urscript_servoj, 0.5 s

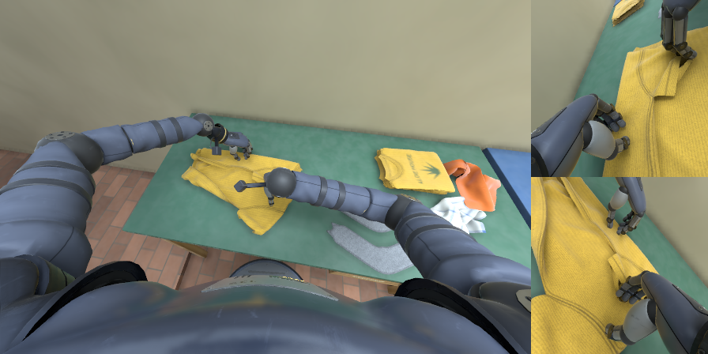R joints 44 21 -77 116 22 -95 73, 400 2 831, -17 -2 -99, 98 13 -17, 49, tips 15 14 125, 21 79 125, 4 79 126, -12 79 122, -28 82 109. L joints 72 38 -97 78 103 -37 -39, 579 126 818, 0 -1 -100, -39 92 -1, 15, tips 15 -32 124, 20 -62 125, 4 -62 125, -12 -63 122, -27 -64 109. Torso joints 712. Base. Head 3 58. Camera 118 3 1409, 53 3 -85, 5 -100 0
servoj([0.7668, 0.3702, -1.3372, 2.0234, 0.3908, -1.6552, 1.2780]) # right
rq_move(124) # right
set_thumb([0.015, 0.014, 0.125]) # right
set_index([0.021, 0.079, 0.125]) # right
set_middle([0.004, 0.079, 0.126]) # right
set_ring([-0.012, 0.079, 0.122]) # right
set_little([-0.028, 0.082, 0.109]) # right
servoj([1.2479, 0.6615, -1.6860, 1.3618, 1.8021, -0.6537, -0.6862]) # left
rq_move(215) # left
set_thumb([0.015, -0.032, 0.124]) # left
set_index([0.020, -0.062, 0.125]) # left
set_middle([0.004, -0.062, 0.125]) # left
set_ring([-0.012, -0.063, 0.122]) # left
set_little([-0.027, -0.064, 0.109]) # left
set_torso([0.712])
set_base([0.000, 0.000, 0.0000])
set_head([0.0519, 1.0139])

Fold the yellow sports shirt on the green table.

servoj([0.7980, 0.3608, -1.3251, 2.0903, 0.4286, -1.7360, 1.3038]) # right
rq_move(157) # right
set_thumb([0.015, 0.024, 0.123]) # right
set_index([0.021, 0.073, 0.125]) # right
set_middle([0.004, 0.075, 0.125]) # right
set_ring([-0.012, 0.072, 0.122]) # right
set_little([-0.028, 0.074, 0.109]) # right
servoj([1.2464, 0.6602, -1.6856, 1.3585, 1.8031, -0.6538, -0.6886]) # left
rq_move(212) # left
set_thumb([0.015, -0.031, 0.125]) # left
set_index([0.021, -0.062, 0.126]) # left
set_middle([0.005, -0.063, 0.125]) # left
set_little([-0.027, -0.065, 0.109]) # left
set_base([0.000, 0.000, -0.0001])
set_head([0.0490, 1.0137])
